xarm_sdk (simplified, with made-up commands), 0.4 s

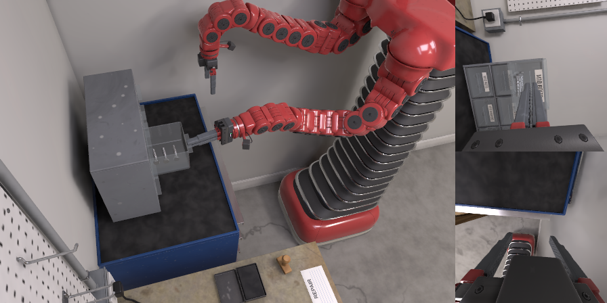R 704 -111 183, 0 0 -100, 0 -100 0, 80. L 848 220 261, 99 17 0, 0 0 100, 3. Camera 955 937 1158, -18 -58 -79, -96 27 3
right.set_servo_cartesian([704.4, -110.9, 183.1, 179.8, 0.1, -0.1])
right.set_gripper_position(850)
left.set_servo_cartesian([848.2, 220.0, 261.1, 89.9, 0.0, 99.7])
left.set_gripper_position(28)

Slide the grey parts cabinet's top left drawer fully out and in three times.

right.set_servo_cartesian([705.2, -111.9, 182.4, 179.8, 0.2, -0.1])
left.set_servo_cartesian([931.9, 215.7, 260.2, 90.0, 0.1, 99.2])
left.set_gripper_position(0)
